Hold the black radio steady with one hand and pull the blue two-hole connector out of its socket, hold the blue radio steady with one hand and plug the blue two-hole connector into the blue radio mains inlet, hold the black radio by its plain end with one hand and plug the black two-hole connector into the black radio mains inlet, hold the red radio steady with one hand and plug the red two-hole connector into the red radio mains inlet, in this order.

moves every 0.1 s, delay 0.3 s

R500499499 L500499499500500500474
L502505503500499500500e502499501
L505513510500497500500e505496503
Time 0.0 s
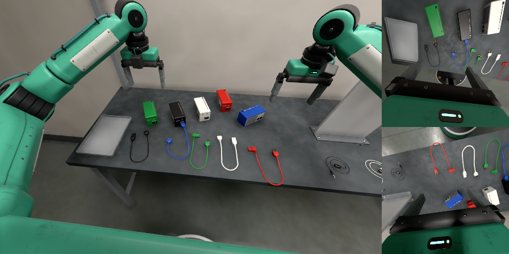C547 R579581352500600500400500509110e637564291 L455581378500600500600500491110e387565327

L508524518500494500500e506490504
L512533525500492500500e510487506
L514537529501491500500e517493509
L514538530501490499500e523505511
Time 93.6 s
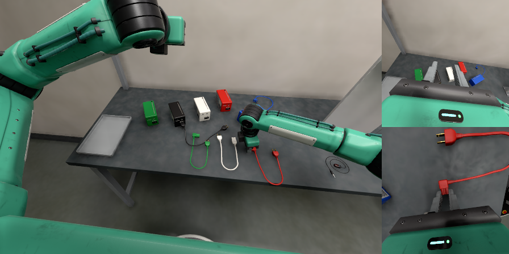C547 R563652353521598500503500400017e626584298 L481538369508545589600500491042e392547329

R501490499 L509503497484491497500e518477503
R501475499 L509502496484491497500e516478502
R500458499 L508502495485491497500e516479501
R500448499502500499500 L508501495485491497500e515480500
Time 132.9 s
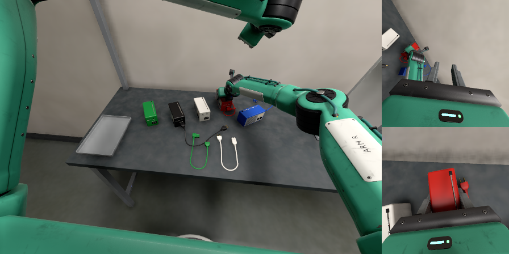C548 R543645438490581558599500516070e580568324 L542535383515543589553421529032e444493316

hold
hold
hold
R500498498
R501498498
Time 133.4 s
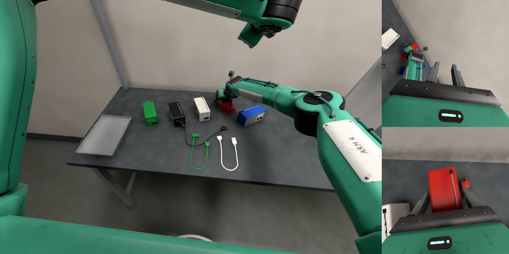C548 R543646438490581558599500516084e580568324 L542535383515543589553421529032e444494316

hold
R500498498
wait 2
R499486498
R499473498
R500459498e506475500
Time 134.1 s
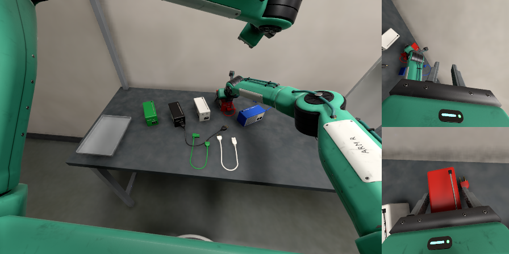C548 R543645438490581558599500516084e580568324 L542535383515543589553421529032e444494316

R499453498
R499448498
R499452498
R500461498
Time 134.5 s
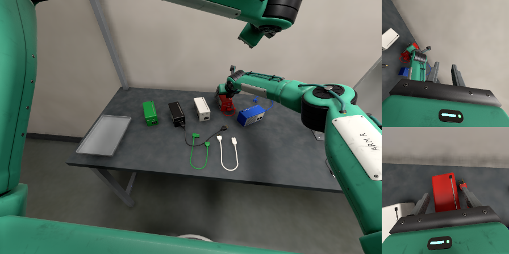C548 R543633438491581558599500516084e584558324 L542535383515543589553421529032e444493316

R500473498
R498485499
Re494499501
hold
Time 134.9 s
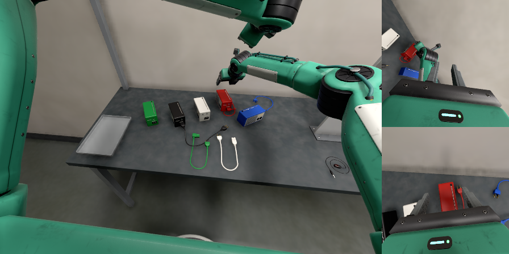C547 R543615438491581558599500516084e587549323 L542535383515543589553421529032e444494316

hold
R500499498
hold
hold
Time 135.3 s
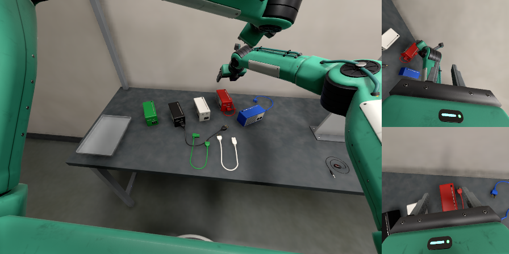C548 R543613438490581558599500516084e586548323 L542535383515543589553421529032e444494316

hold
hold
hold
hold
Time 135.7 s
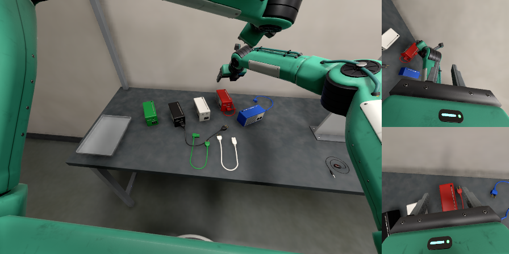C548 R543613438490581558599500516084e587548323 L542535383515543589553421529032e444494316

hold
hold
hold
hold
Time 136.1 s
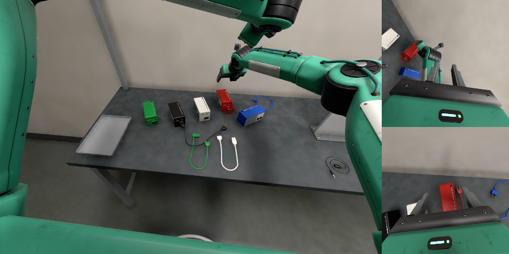C548 R543613438491581558599500516084e587548323 L542535383515543589553421529032e444494316

hold
